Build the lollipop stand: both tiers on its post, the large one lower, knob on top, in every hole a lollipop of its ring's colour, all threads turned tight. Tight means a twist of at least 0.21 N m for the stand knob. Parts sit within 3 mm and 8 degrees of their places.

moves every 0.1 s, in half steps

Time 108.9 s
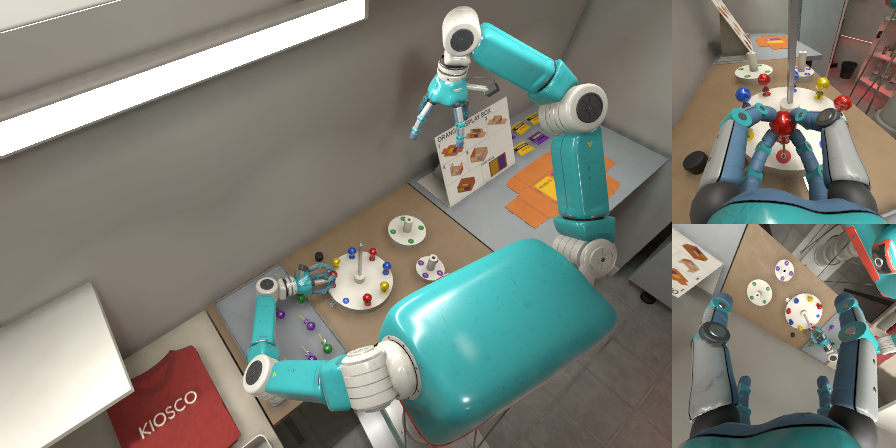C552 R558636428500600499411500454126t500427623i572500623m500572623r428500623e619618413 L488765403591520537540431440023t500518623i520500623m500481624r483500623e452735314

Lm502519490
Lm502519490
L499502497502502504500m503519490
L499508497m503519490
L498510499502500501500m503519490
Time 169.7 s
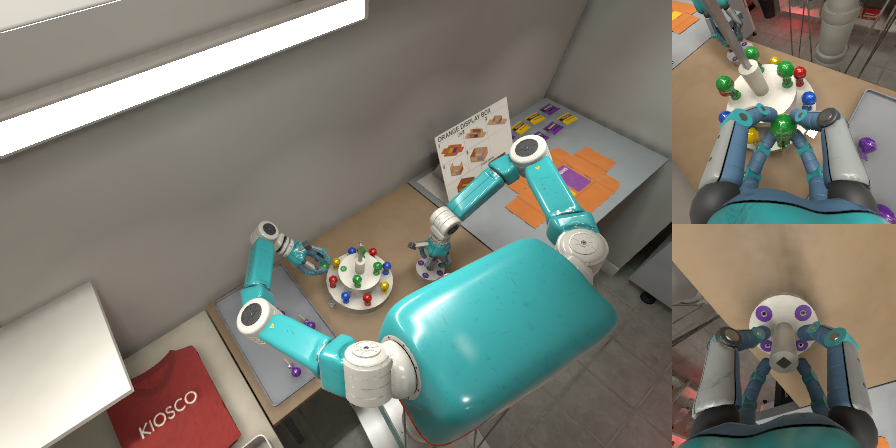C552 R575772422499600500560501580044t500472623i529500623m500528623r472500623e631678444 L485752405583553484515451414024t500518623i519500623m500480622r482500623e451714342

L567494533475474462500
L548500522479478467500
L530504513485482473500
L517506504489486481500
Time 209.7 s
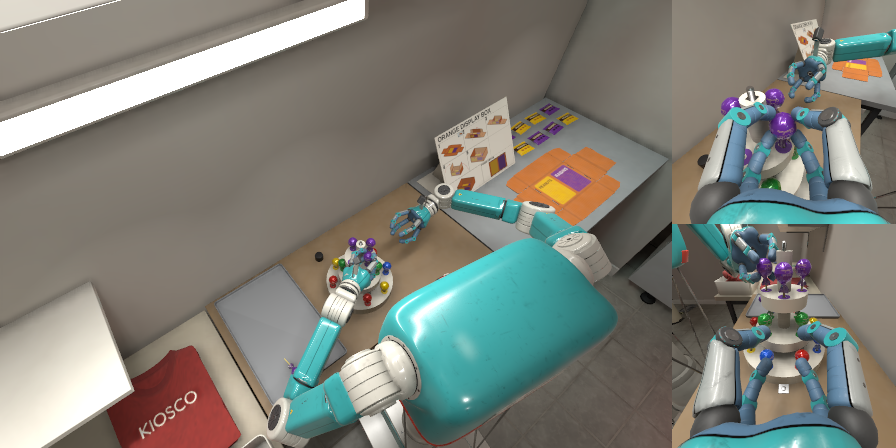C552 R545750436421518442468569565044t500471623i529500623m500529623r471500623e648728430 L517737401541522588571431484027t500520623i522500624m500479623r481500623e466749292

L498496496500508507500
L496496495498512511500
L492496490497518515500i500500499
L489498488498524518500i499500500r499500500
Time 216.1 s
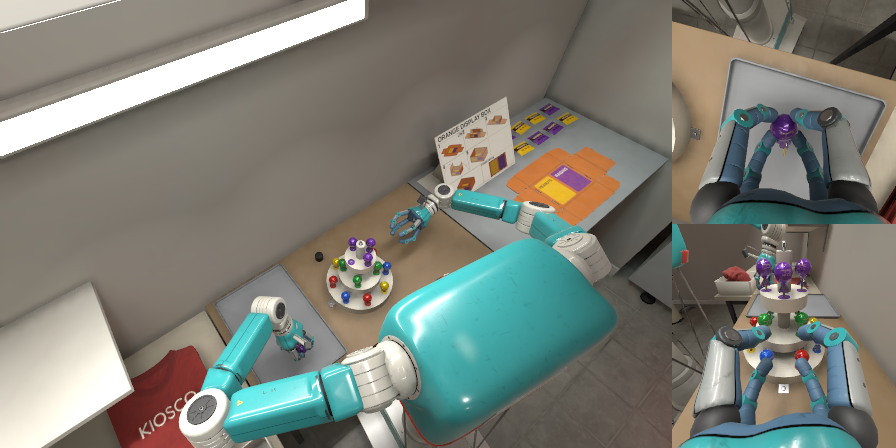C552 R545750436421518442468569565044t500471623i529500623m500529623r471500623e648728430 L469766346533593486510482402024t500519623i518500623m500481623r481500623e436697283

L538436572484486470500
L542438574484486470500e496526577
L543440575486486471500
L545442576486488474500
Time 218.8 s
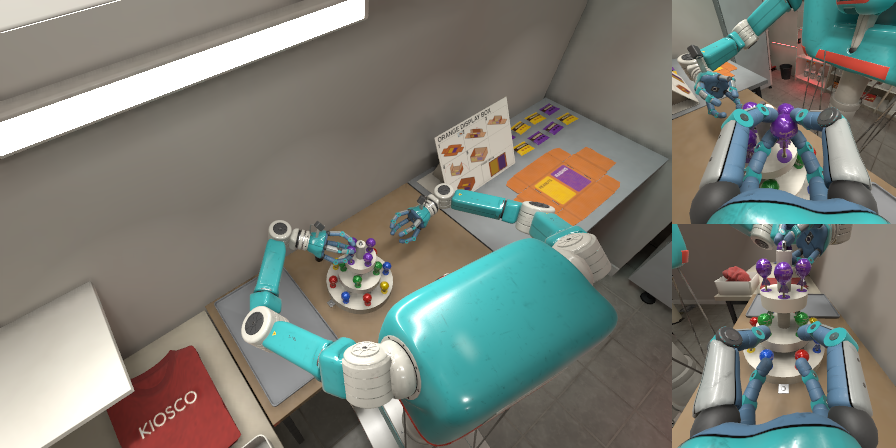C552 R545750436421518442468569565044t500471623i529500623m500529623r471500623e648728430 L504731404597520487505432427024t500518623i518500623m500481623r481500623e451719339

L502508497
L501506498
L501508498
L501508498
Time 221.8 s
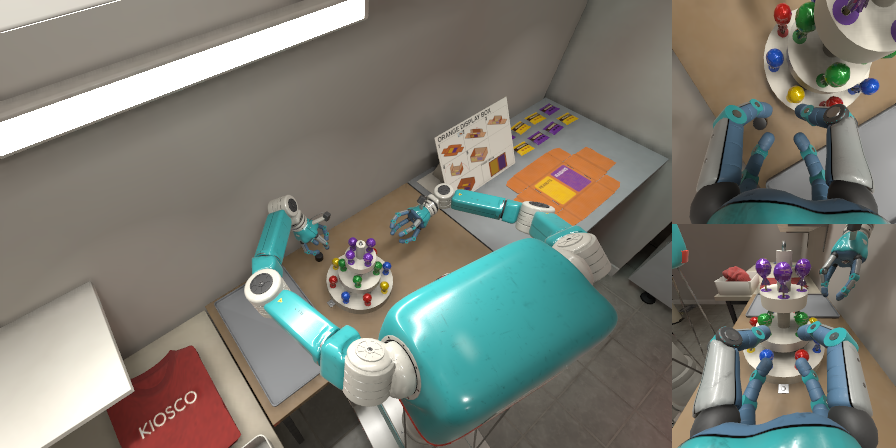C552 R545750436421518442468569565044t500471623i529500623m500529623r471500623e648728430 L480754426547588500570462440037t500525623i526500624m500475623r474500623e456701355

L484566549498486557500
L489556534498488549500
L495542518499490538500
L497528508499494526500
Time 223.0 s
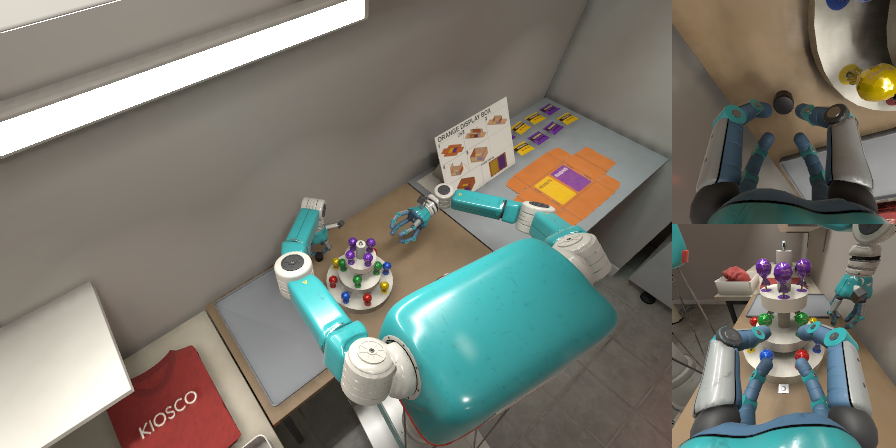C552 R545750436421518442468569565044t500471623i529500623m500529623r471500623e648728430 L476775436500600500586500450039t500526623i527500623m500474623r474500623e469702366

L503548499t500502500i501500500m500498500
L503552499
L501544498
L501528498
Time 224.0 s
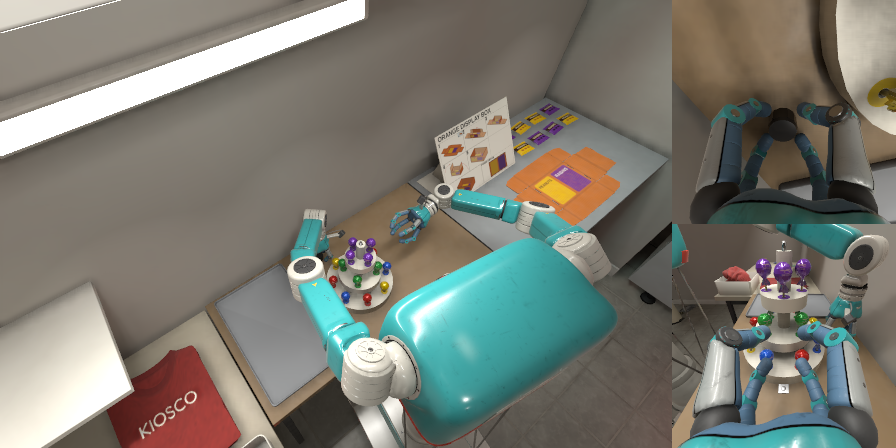C552 R545750436421518442468569565044t500471623i529500623m500529623r471500623e648728430 L476787436500600500586500450042t500528623i527500623m500473623r473500623e476709368

R496498495t500513500i488500500m500488500r512500500
R493496493t500513500i488500500m500487500r512500500 Lt500496500m500505500r505500500
R491496489t500503499i495500499m500495499r505500499 Lt500496500i494500500m500505500r505500500
R487496487t500506497i491500496m500491496r509500496 Lt500496500i494500500m500505500r505500500
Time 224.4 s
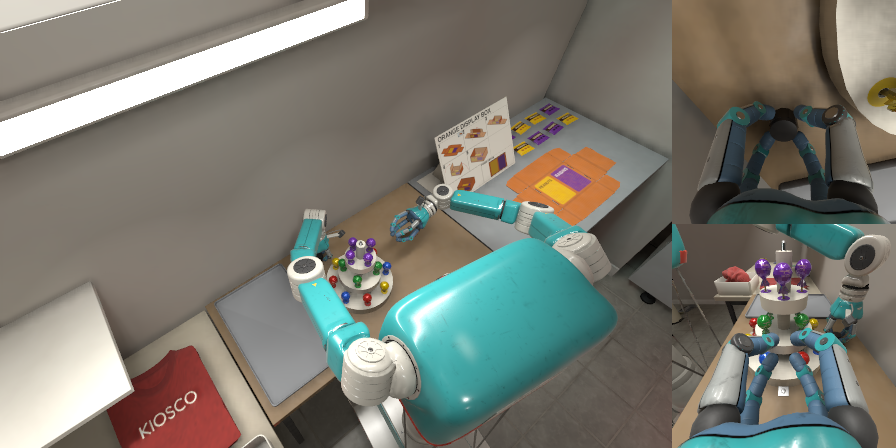C552 R543750435421518442468569565020t500484623i518500623m500517623r482500623e647728430 L476787436500600500586500450032t500523623i522500624m500477623r478500623e476709368

R486496485t500503500i496500500m500496500r504500500 Lt500496500i494500500m500506500r505500500
R483496486t500504499i495500498m500495498r505500498 Lt500496500i499500499m500501499r500500499
R483496486t500507497i490500495m500489495r511500495 Lt500497499i492500497m500507497r507500497
R485496487t500500501i499500501m500500501r501500501 Lt500491495i483500491m500516492r516500492
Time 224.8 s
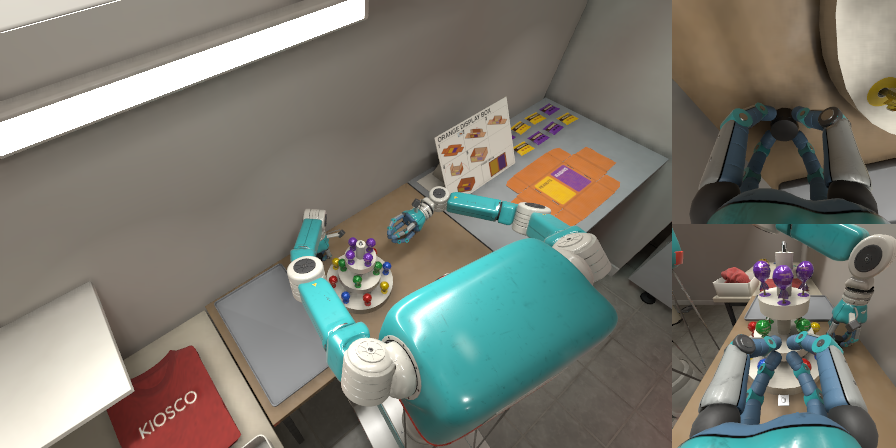C552 R539749432421518442468569565010t500488622i512500621m500511621r489500621e645729429 L476787436500600500586500450028t500521624i520500624m500479624r478500623e476709368

R486498485t500502499i497500499m500497499r503500499 Lt500486493i476500487m500524488r524500488
R486498485t500506497i492500496m500492496r508500496 L501494498t500485492i476500486m500524487r524500487
R486496485t500500501i501500501m500501501r499500501 L501486498500498500500m500523488r523500488
R483496486t500502500i497500499m500496499r504500499 L501474498500496500500
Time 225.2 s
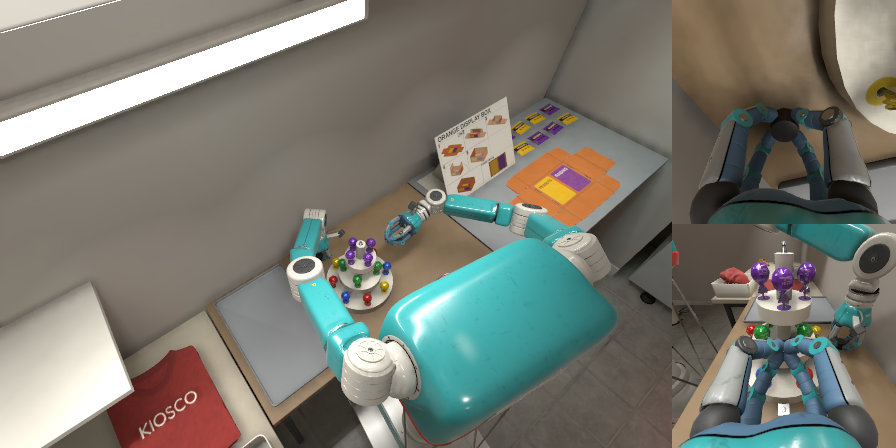C552 R536749429421518442468569565003t500491620i508500619m500508620r493500620e643730429 L476786436500600499587500450025t500520622i519500623m500481623r480500623e476709368

R483496486t500496502i504500503m500503502r496500502 L502458497500494500500
R486496485t500497501i504500502m500504502r496500502 L504428493500490500500i477500487
R486496485 L508400488500486500500e450442488
R486496485t500498501i503500502 L513384480498484499500
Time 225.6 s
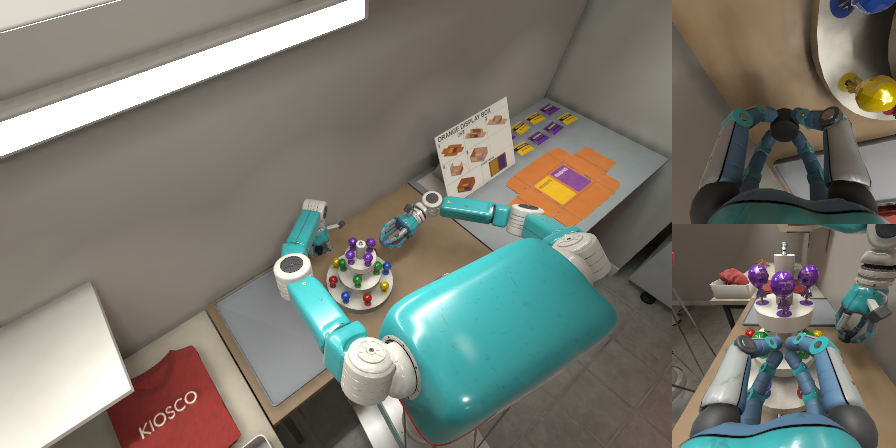C552 R532749426421518442468569565010t500488622i512500622m500511622r489500622e640730429 L477772435500600500590500456025t500519622i519500623m500481623r480500623e468701365

R485496487 L518382473497484498500
R483496486 L524384468499484497500
R484498484 L533386462499484497500
R486498485 L544392457498486499500
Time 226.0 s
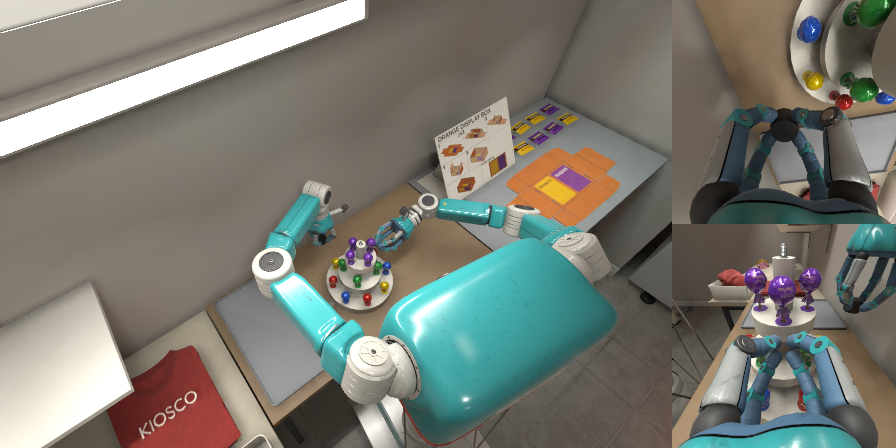C552 R528749424421518442468569565012t500487623i513500624m500512623r488500623e638731429 L482747429501600499595499468025t500519622i519500623m500481623r480500623e458688361

R486498488 L555398455498484499500e483448486
R490498491 L565406450500482500500e488446492
R494498491 L575416449499482502500
R497498493 L585432449499480502500
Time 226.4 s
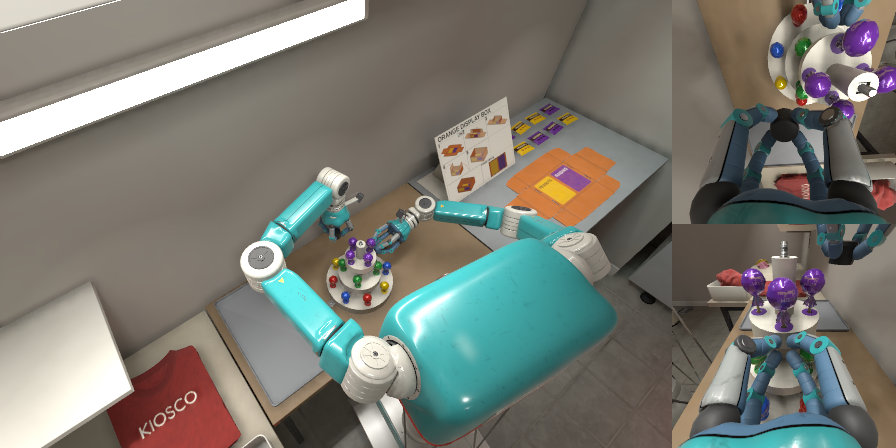C552 R526750422421518442468569565012t500487623i513500624m500513623r488500623e636731429 L493729420501600499598499478025t500519622i519500623m500481623r480500623e456677358

R497496498 L590446452502478501500
L575472461502480501500
L551494474500484500500
R501498498 L528506487500488500500
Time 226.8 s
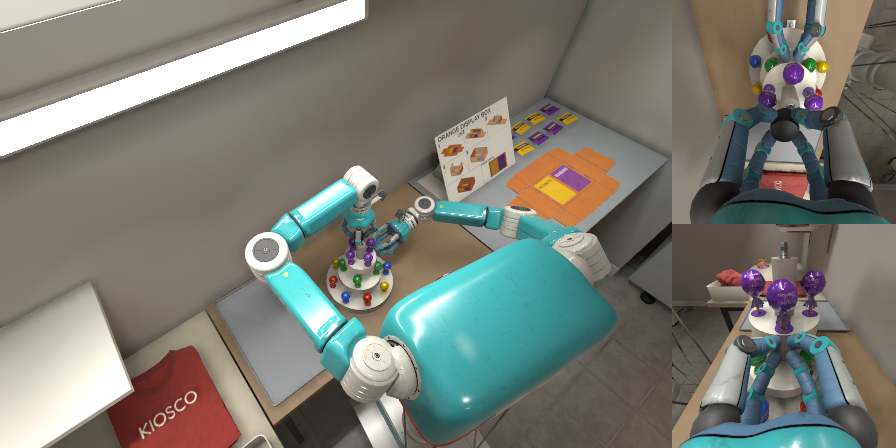C552 R525749421421518442468569565012t500487623i513500624m500513623r488500623e635731429 L511720410499600500600501494025t500520622i519500623m500481623r480500623e459673361

L511510495500492500500
L502506497
hold
L501498498
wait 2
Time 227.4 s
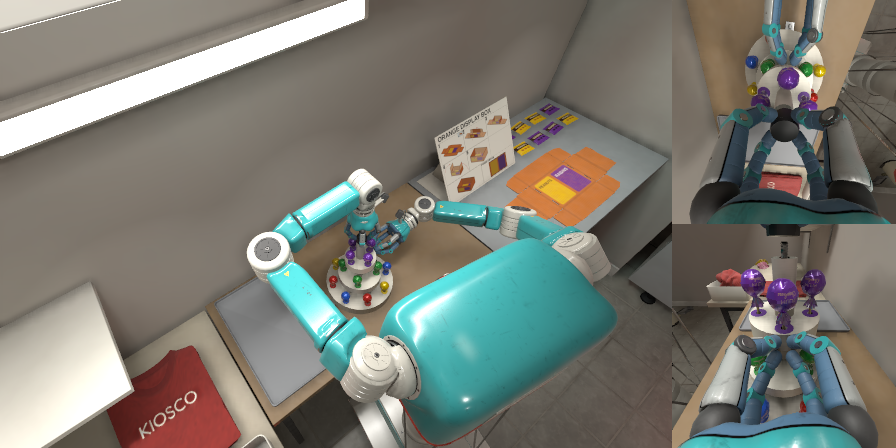C552 R526750421421518442468569565012t500487623i513500624m500513623r488500623e636731428 L513722410499600500600501498025t500520622i519500623m500481623r480500623e460674362

R499498497
R496498495
R493498493
R493498493
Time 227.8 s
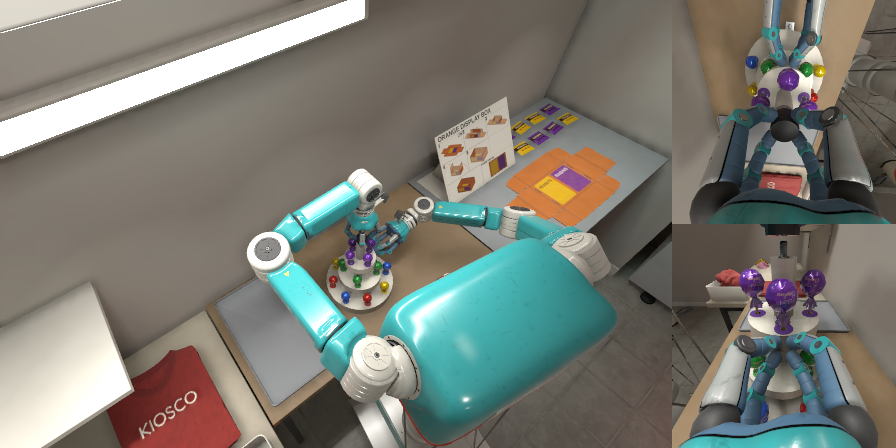C552 R525750421421518442468569565012t500487623i513500623m500513623r488500623e635731428 L513722410499600500600501498025t500520622i519500623m500481623r480500623e460674362

R494498491
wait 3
L498500496
L496502495
R496498492 L493506496
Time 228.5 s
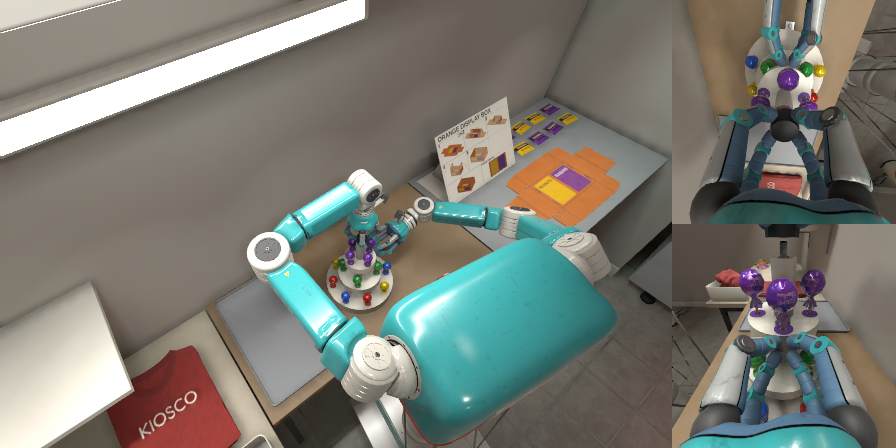C552 R525750421420517442468569565012t500487623i513500623m500513623r488500623e635731428 L513722410499600500600501498025t500520622i519500623m500481623r480500623e459674361

L495508497
L499508497
R497498493t500500501 L501506498
L499504497
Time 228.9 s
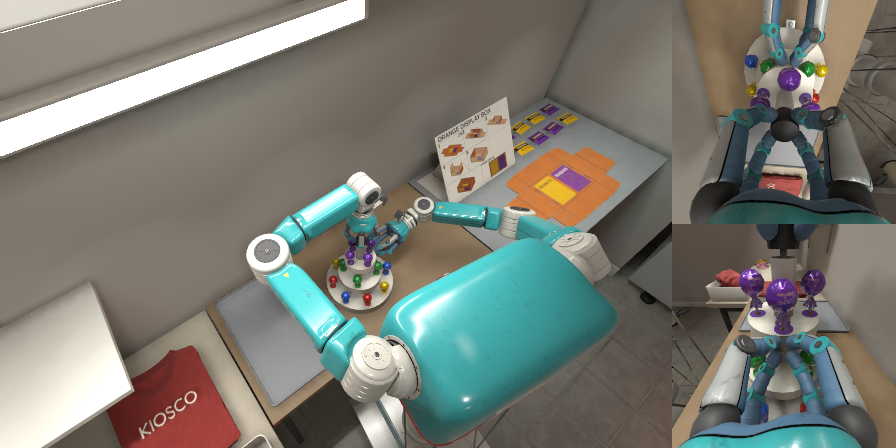C552 R525750421420517442468569565012t500487623i513500623m500513623r488500623e635731428 L512724410499600500600501498025t500520622i519500623m500481623r480500623e459676361

L499502497
L499500497
hold
R494498494
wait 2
R496498495t500499500i501500500 L499500497500522500500
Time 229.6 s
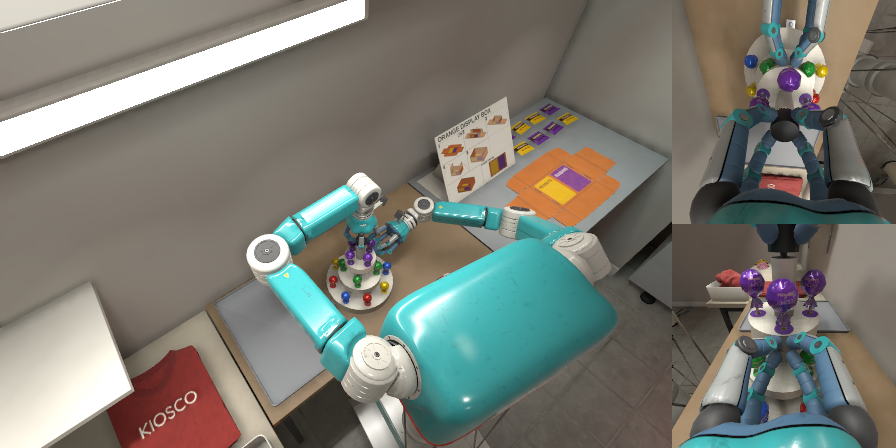C552 R525750421421517442468569565012t500488623i513500623m500513623r488500623e635731428 L512725410499600500600501498025t500520622i519500623m500481623r480500623e459676361

L499500497500550500500
L499500497499578502500
Rt500499500 L499500497499598502500
R496498492 L499500497497608501500
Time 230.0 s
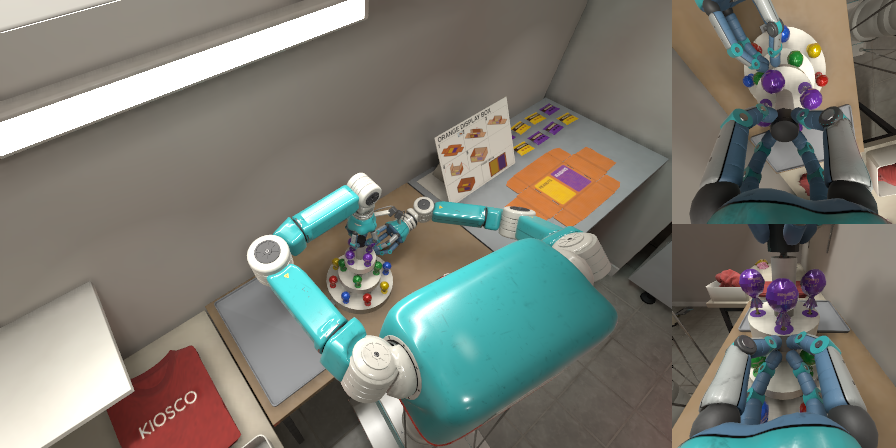C552 R525750421421518442468569565012t500487623i513500623m500513623r488500623e635731428 L512725410499600500579501439025t500520622i519500623m500481623r480500623e459677361

L499500497498612499500i478500488e500502500
Rt500498501 L499500497500612500500
L499500497500610500500
L499500497499610502500
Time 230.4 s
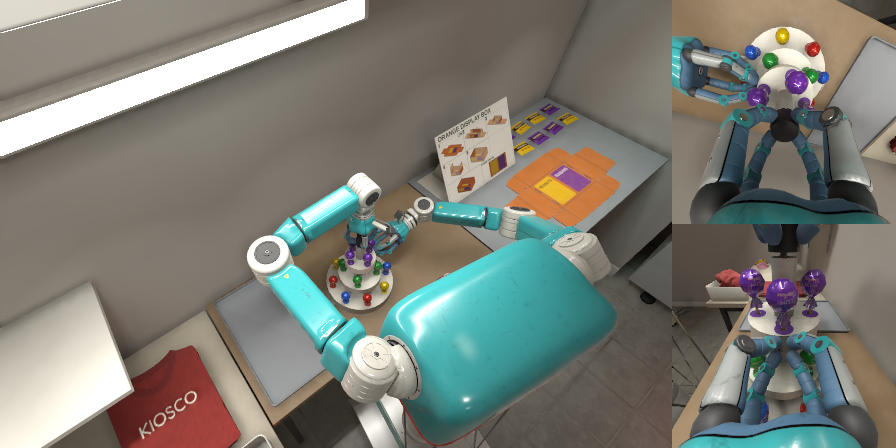C552 R525750421420518442468569565012t500487623i513500623m500513623r488500623e635731428 L512725410500600500519500402025t500520622i519500623m500481623r480500623e459677361

L498500499499612502500
L498500499499612502500
L498500499498612499500
Rt500498502 L498500499498612499500e497502498
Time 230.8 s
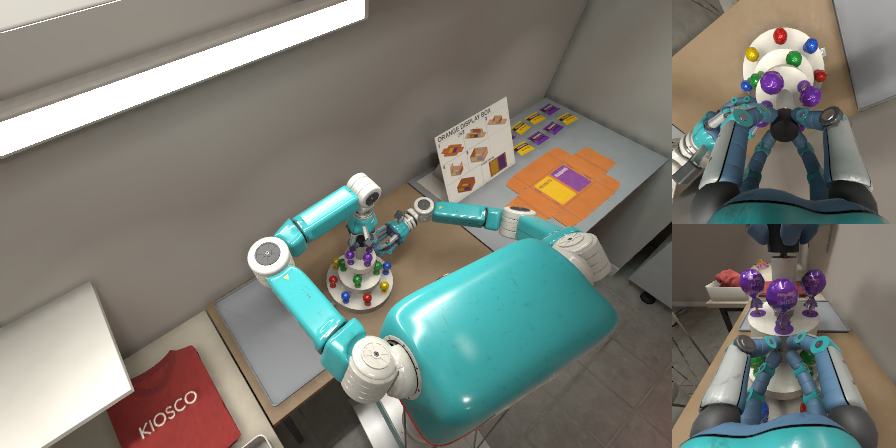C552 R525750421420518442468569565012t500487623i513500623m500513623r488500623e635731428 L512725409500600499432499426025t500520622i519500623m500481623r480500623e459679361

L498500499500610500500
Ri501500501 L498500499501610503500
L498500499499610502500
R496498495 L498500499500612500500
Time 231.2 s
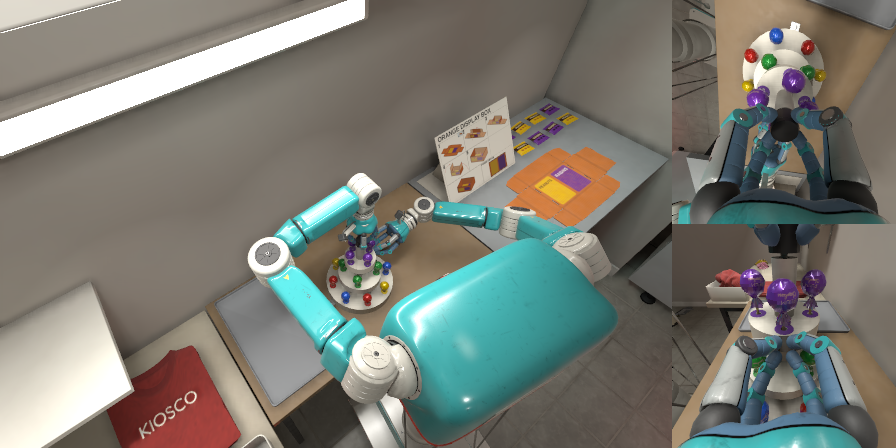C552 R525750421420517442468569565012t500488623i513500623m500513623r488500623e635731428 L512725409499600500400499499025t500520622i519500623m500481623r480500623e459679362

L498500499500612500500
Rt500497501 L500500500499610502500
Ri500500501 L500500500499610502500e500498500
L500500500500612500500
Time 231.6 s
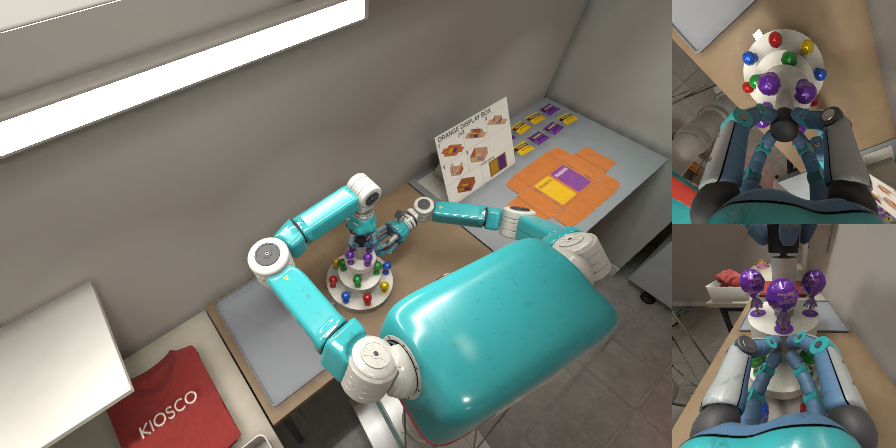C552 R525750421420518442468569565012t500487623i513500623m500513623r488500623e635731428 L512725409499600500432500573025t500520622i519500623m500481623r480500623e459679362

L500500500500612500500
R496498492 L500500500500610500500
L500500500499610502500
Ri501500500 L501500498499612502500
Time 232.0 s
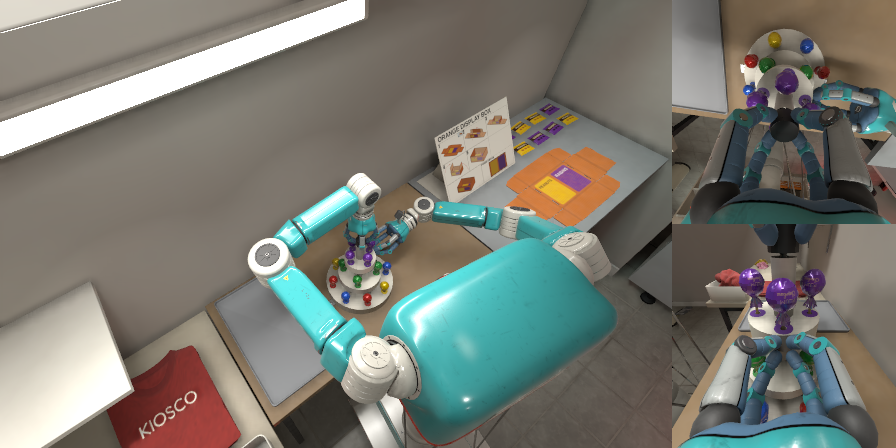C552 R525750421420518442468569565012t500487623i512500624m500513623r488500623e635731428 L512725409499600500507500600025t500519622i519500623m500481623r480500623e459680362

R497498493 L501500498500608500500
L501500498500584500500
Ri502500500 L501500498500556500500
L501500498500528500500
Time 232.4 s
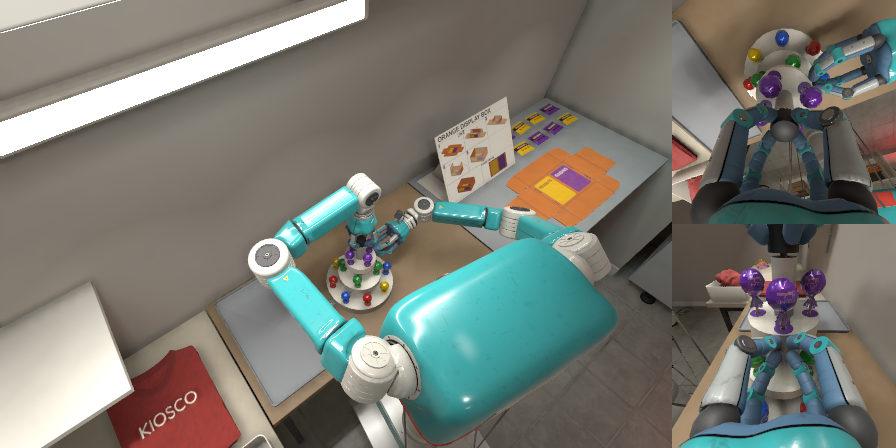C552 R525750421420518442468569565012t500487623i513500623m500513623r488500623e635731428 L512725409499600500556501583025t500519622i519500623m500481623r480500623e459681362

Ri501500500 L501500498500510500500
hold
R496498492i499500500
L501498498
Lt500485492i478500489m499522488
Lm499522488
Lm499522488
L499498497m499522487
Lm499522487
Lm499522487
Lm499522488
Lt500486493i479500489m499521489r521500489
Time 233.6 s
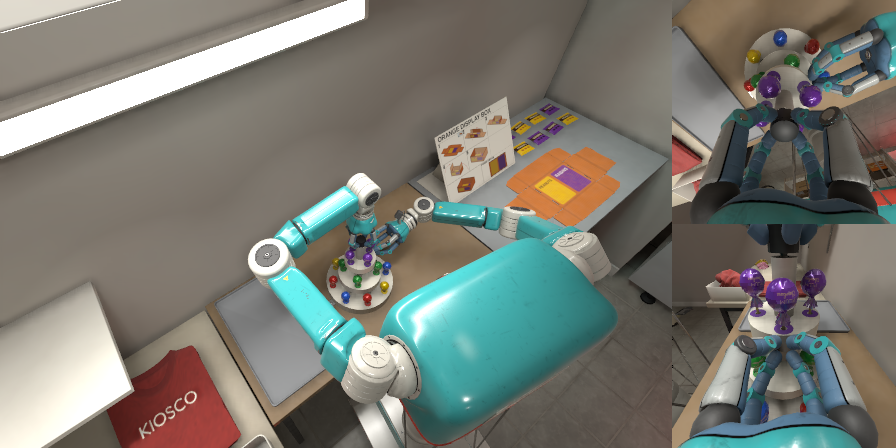C552 R525750421420517442468569565012t500487623i513500623m500513623r488500623e635731428 L512725409499600500559501580025t500519622i519500623m500481623r480500623e459681362

L501498498500498500500t500493497i489500496m499511496r511500496
L501500498500494500500t500501500i500500501m500500501r500500501
L501500498500480500500t500502500i502500500m500499500r498500500
L501500498500462500500t500503500i503500500m500497500r497500500
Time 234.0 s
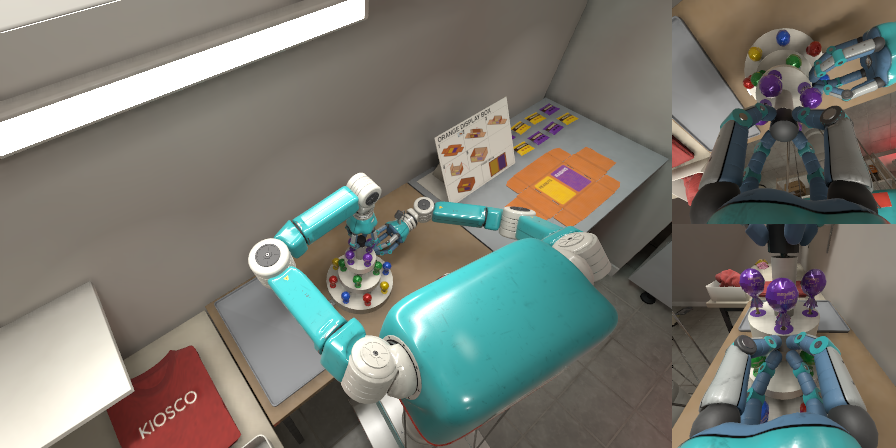C552 R525750421420517442468569565012t500487623i513500623m500513623r488500623e635731428 L512725410499600500550501586029t500521622i521500624m500479624r478500623e459681362

Ri501500500 L499500497501436498500t500503500i503500499m500497499r496500499
L499498497503410499500t500503500i503500499m500497499
L499498497502396501500
L501498498500392500500i504500500m500497500r498500500
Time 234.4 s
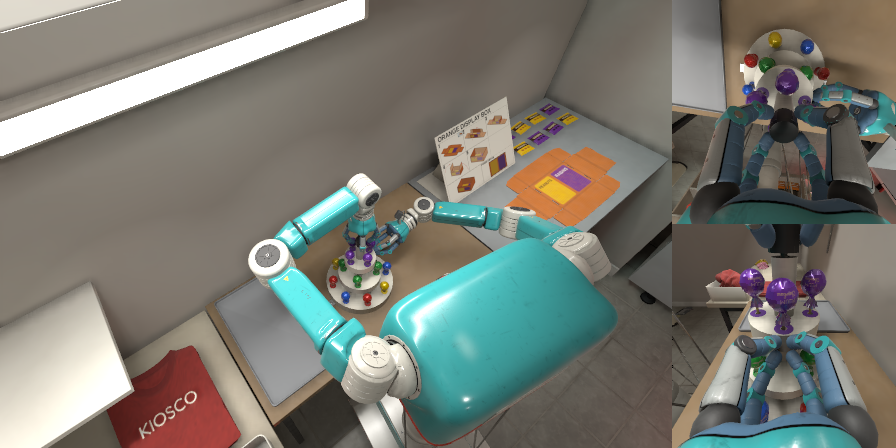C552 R525750421420517442468569565012t500487623i513500623m500513623r488500623e635731428 L512725410499600500485500599035t500524622i524500623m500476623r475500623e459681362

R496496495 L499496497501392498500t500502500
L499496497501392498500e500494500
R496498492 L499498497500392500500r499500500
L501498498502392501500m500499500
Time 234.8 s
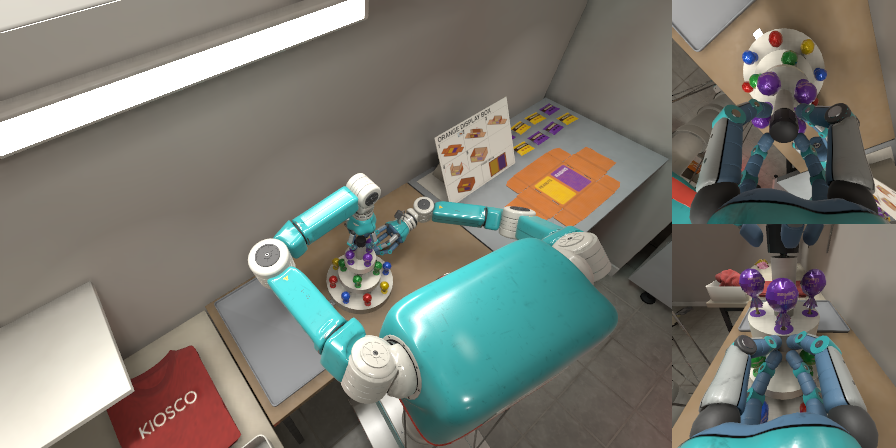C552 R525750421420518442468569565012t500487623i513500623m500513623r488500623e635731428 L512725409499600499418500557038t500526622i526500623m500474623r474500623e459681362

L499498497502392501500t500501501
L499496497500392500500
R497498493 L499496497501392498500
Rt500497501 L499498497503394499500e500494500
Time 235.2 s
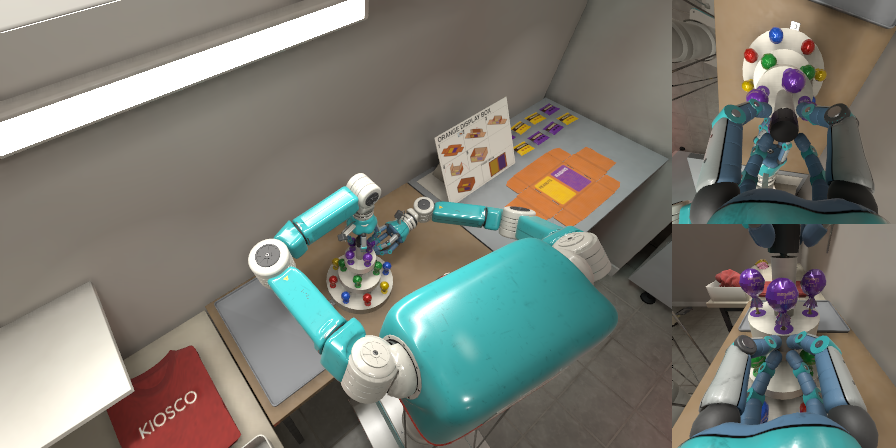C552 R525750421421517442468569565012t500487623i513500623m500513623r488500623e635731428 L512725409499600500402499480040t500527623i527500623m500473623r474500623e459681362

L499498497502392501500
L501496498500392500500
L501498498501392498500
R496496492 L499498497503392499500
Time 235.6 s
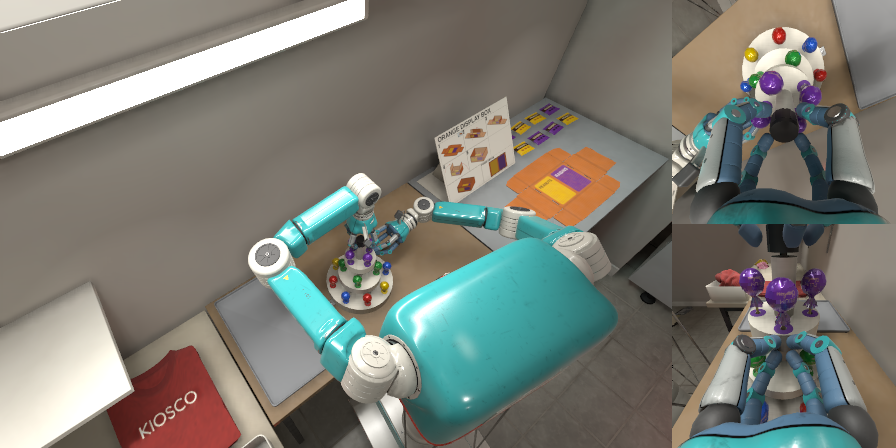C552 R525750421420518442468569565013t500487623i513500623m500513623r488500623e635731428 L512725410499600500447499415040t500527623i527500623m500473623r474500623e459680362

L499498497502392501500
L499498497500392500500
L499496497501392498500e498492499
Ri500500501 L499496497501392498500
